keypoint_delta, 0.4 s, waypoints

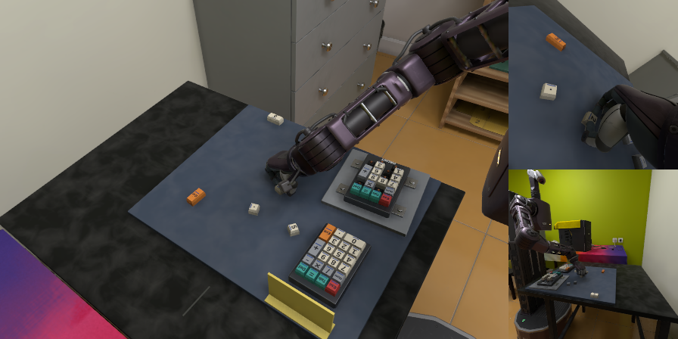R 18 646 554, 0 100 -1, -61 1 80, 7, tips 15 25 90, 15 52 91, 6 37 57, -8 35 51, -17 34 46. Base. Camera 665, -5 72 69, 100 6 0

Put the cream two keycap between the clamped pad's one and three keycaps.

R514482504514498502510500485t500501499i500499499m500500500r500500500l500499500
